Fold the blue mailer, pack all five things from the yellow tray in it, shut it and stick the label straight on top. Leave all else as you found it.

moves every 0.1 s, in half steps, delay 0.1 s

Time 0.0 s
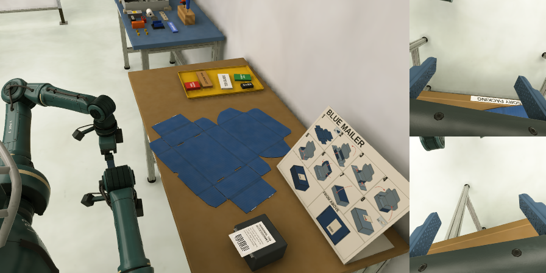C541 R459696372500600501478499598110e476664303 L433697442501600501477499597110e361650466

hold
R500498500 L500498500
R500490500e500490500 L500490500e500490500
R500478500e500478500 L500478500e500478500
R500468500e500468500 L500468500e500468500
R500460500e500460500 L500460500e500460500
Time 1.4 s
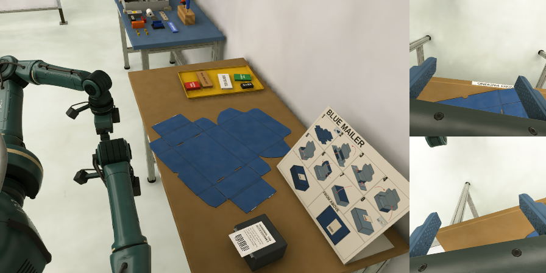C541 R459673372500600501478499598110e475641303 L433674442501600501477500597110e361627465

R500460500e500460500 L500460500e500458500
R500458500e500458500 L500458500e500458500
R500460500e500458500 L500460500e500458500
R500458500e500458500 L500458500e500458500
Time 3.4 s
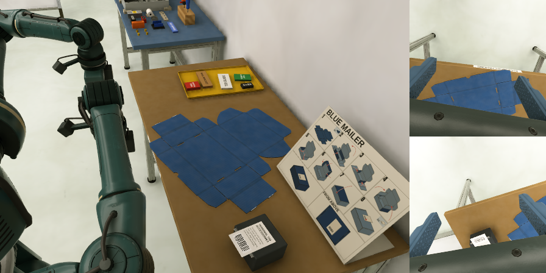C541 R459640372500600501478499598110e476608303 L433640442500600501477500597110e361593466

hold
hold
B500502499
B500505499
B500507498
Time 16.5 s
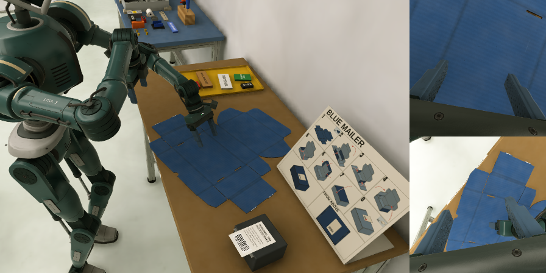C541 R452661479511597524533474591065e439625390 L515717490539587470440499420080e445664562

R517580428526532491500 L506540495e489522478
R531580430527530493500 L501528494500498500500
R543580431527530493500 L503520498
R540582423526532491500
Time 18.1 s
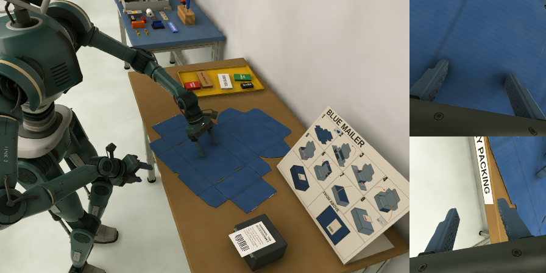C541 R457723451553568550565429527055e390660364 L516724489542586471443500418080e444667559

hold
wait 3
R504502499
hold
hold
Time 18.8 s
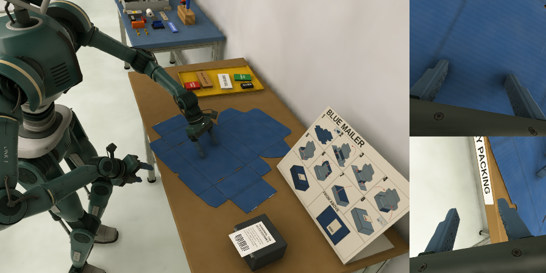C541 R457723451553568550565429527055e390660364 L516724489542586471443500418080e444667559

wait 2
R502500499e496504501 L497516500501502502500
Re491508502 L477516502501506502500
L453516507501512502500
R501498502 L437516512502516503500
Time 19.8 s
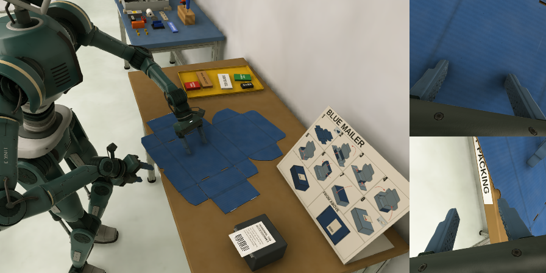C541 R457723451553568550565429527055e389661364 L502724491537586464430500429080e438669571

L454518509504522505500
L466518508502520503500
L476518505502516503500
L484518505504510505500
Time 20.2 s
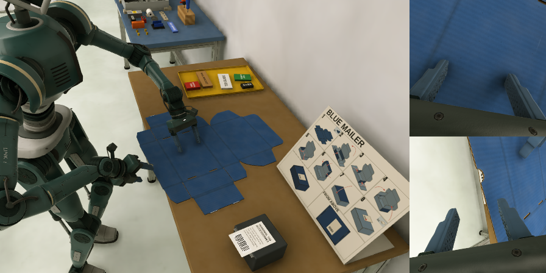C541 R457722451553568550565429527055e389661364 L496724491533585459422500438080e437669575

L488518504505506504500
hold
hold
R523514498500496500500
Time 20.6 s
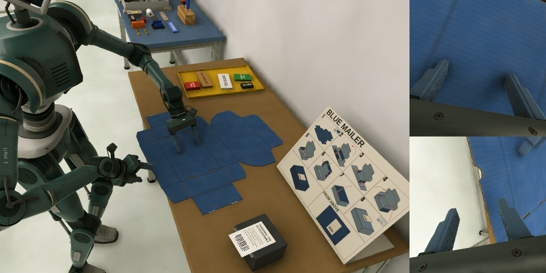C541 R457722451553568550565429527055e389661364 L496724492532586459421500439079e437668575

R548528497500494500500 L492520503
R562528504500492500500
R559516513500492500500
R553498518500494500500
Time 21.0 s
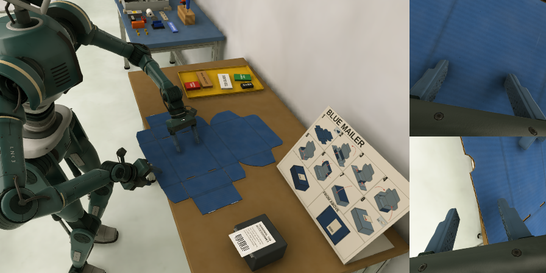C541 R468727452550568553564429530055e398662368 L496724492532586459421500439080e437668575

R542482516498496501500
R527466513494498512500
R516458508489500523500
R513462508484500529500 L492520503
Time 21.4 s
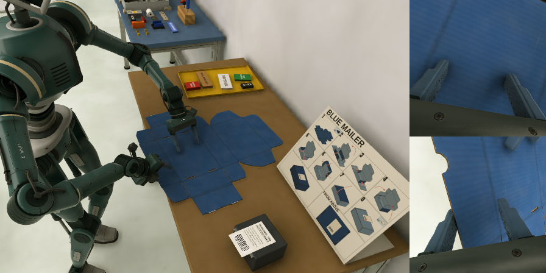C541 R474722454544574551569436534055e407658369 L496724492532586459421500439080e437668575

R516472508482500533500
R520476510483500535500
R521478512483500535500
R522480513483500535500
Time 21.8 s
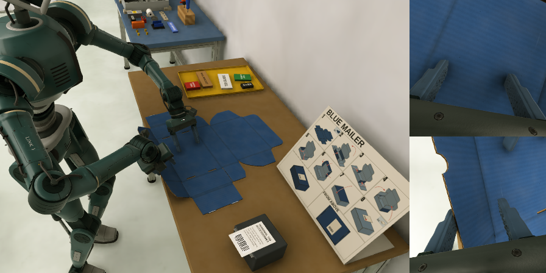C541 R476717455523589540582460541056e419654375 L496724492532586459421500439080e437668575

R525484514482500536500
R525486514482500536500
R525490514482500533500
R524494512486500528500
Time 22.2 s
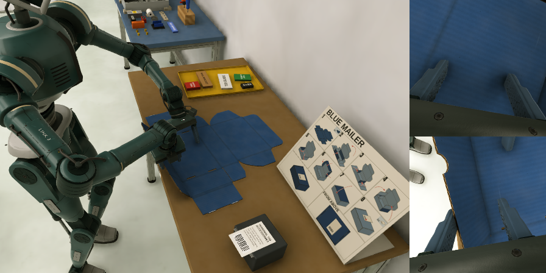C541 R480714457498596528589489545055e432651387 L496724492532586459421500439080e437668575

R520498510488500521500
R513500508494502512500
R506504505498502504460
R502516503500502500460
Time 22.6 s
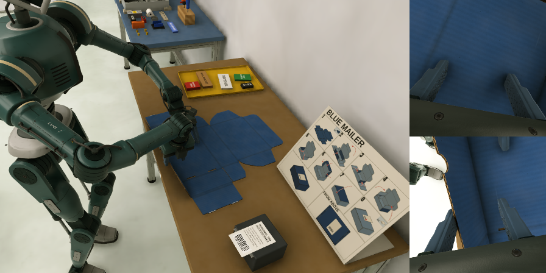C541 R482713458488597523589501545050e437650394 L496724492532586459421500439080e437668575

R503530500500500500464
R503540500
R503538500
R503526500
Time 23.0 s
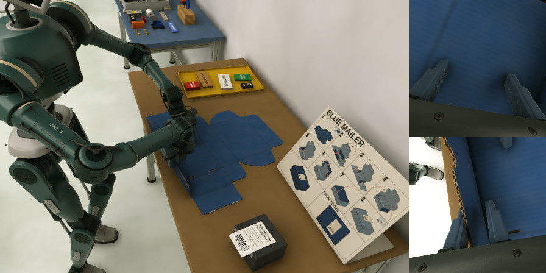C541 R482719459487597523589501545015e437652395 L496724492532586459421500439080e437668575

hold
hold
hold
R502504499500500500485
hold
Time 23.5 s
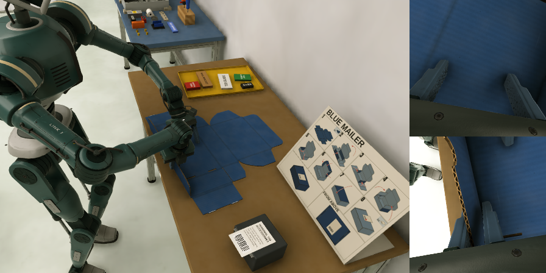C541 R482720459488597523589500545010e436653395 L496724492532586459421500439080e437668575

hold
hold
hold
hold
L480500510506504505460
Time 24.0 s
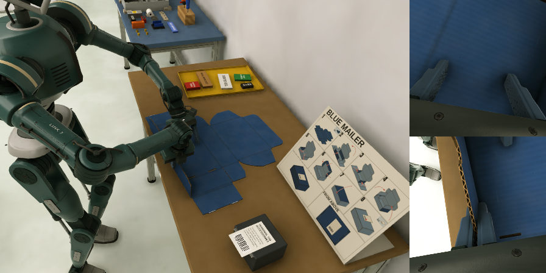C541 R483720459489597523589499545003e436653395 L496724492532586459421500439080e437668575

L456464525512506509460
L443428534513508508460
L438408538513510508460
L431416538514510509460
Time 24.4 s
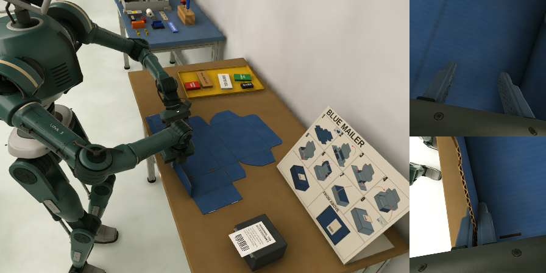C541 R483720459488597523589500545003e436653395 L485712497525590465418501443050e436663583

L420428539514508509460
L407450539514508509460
L398470540514508509500
L392490540513508511500
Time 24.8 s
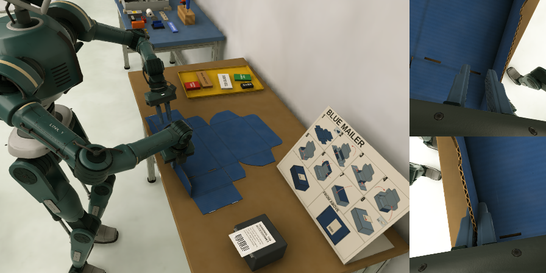C541 R483720459488597523589500545003e436653395 L467701505518594472415501448014e434657591

L391504538512508509500e473490535
L408532530513508508500
L438566521514508509500
L467584509513506511500
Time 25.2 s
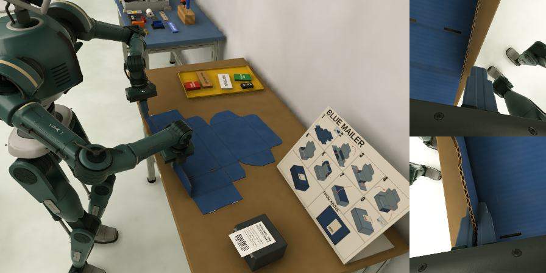C541 R483720459488597523589500545003e436653395 L449707511512597480412501452000e429658596

L490578503510506507500
L499554498
L502526499
hold
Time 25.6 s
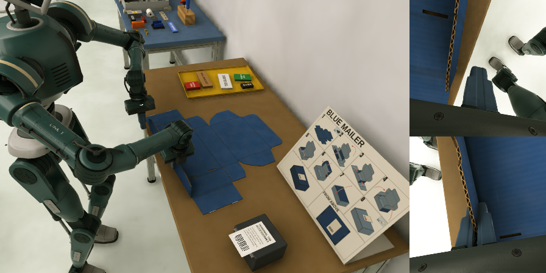C541 R483720459488597523589500545003e436653395 L448719511508598484411500455000e428662593

hold
L500500500
L516500508497500500500
L544500522493500498500
L569500526489500496500
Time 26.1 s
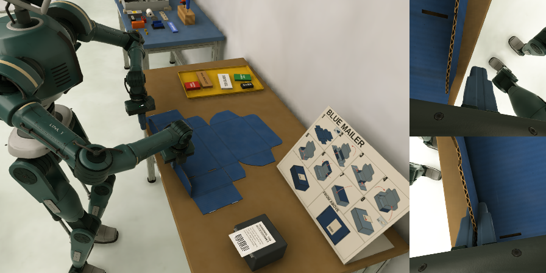C541 R483720459488597523589500545003e436653395 L450719513509598483411500455000e427661595

L577500517489500496500
L579500499488500494500
L576500479490500493500
L565500460490500493500
